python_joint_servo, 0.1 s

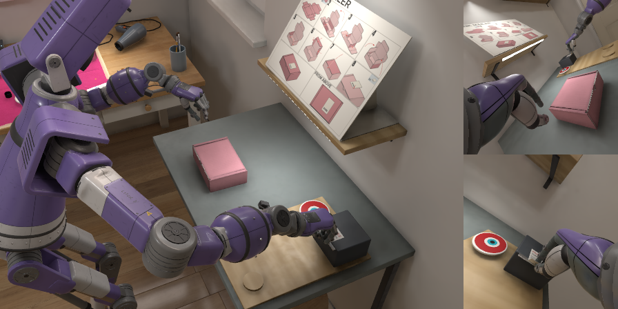R joints 82 69 -79 83 33 -21 57, 614 -433 899, 35 -2 -94, 93 -7 35, 0, tips 16 41 124, 21 52 125, 4 52 126, -12 47 120. L joints 36 34 -5 106 75 -61 -39, 517 169 927, 28 -34 -90, -58 69 -44, 9, tips 15 -30 124, 15 -64 125, 6 -43 74, -10 -40 66. Torso joints 450. Base. Camera 45 -1029 1891, 33 67 -66, 90 -45 0
right.servo_j([1.436, 1.207, -1.383, 1.446, 0.569, -0.360, 0.994])
right.gripper.move(0.000)
right.move_thumb(0.016, 0.041, 0.124)
right.move_index(0.021, 0.052, 0.125)
right.move_middle(0.004, 0.052, 0.126)
right.move_ring(-0.012, 0.047, 0.120)
left.servo_j([0.630, 0.591, -0.083, 1.849, 1.302, -1.063, -0.675])
left.gripper.move(0.009)
left.move_thumb(0.015, -0.030, 0.124)
left.move_index(0.015, -0.064, 0.125)
left.move_middle(0.006, -0.043, 0.074)
left.move_ring(-0.010, -0.040, 0.066)
torso.move(0.450)
base.move(0.000, 0.000, 0.000)

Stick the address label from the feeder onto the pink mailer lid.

right.servo_j([1.461, 1.221, -1.393, 1.466, 0.607, -0.377, 0.966])
right.move_thumb(0.016, 0.052, 0.120)
right.move_index(0.020, 0.044, 0.122)
right.move_middle(0.004, 0.047, 0.123)
right.move_ring(-0.012, 0.048, 0.121)
